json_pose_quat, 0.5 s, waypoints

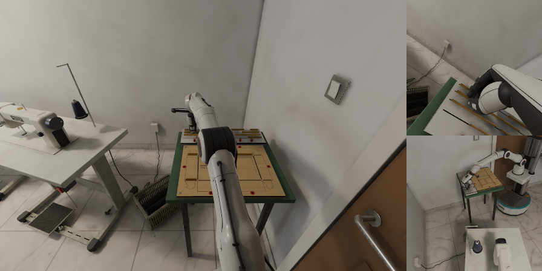R 890 -173 851, 0 1 -100, 92 -38 -1, 0, tips 21 58 176, 34 76 178, 8 76 177, -14 57 88, -30 57 79. Base. Head -23 36. Camera 23 122 1473, 74 -32 -59, -39 -92 0
{"arm": {"position": [0.890, -0.173, 0.851], "rotation": [0.006, -0.831, -0.556, -0.002], "gripper": 0.000, "thumb": [0.021, 0.058, 0.176], "index": [0.034, 0.076, 0.178], "middle": [0.008, 0.076, 0.177], "ring": [-0.014, 0.057, 0.088], "little": [-0.030, 0.057, 0.079]}, "base": [0.000, 0.000, 0.000], "head": [-0.400, 0.627]}

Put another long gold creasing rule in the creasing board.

{"arm": {"position": [0.883, -0.171, 0.885], "rotation": [0.010, -0.831, -0.556, 0.001], "thumb": [0.023, 0.076, 0.170], "index": [0.032, 0.068, 0.175], "middle": [0.008, 0.068, 0.173], "ring": [-0.014, 0.059, 0.080], "little": [-0.030, 0.059, 0.073]}}
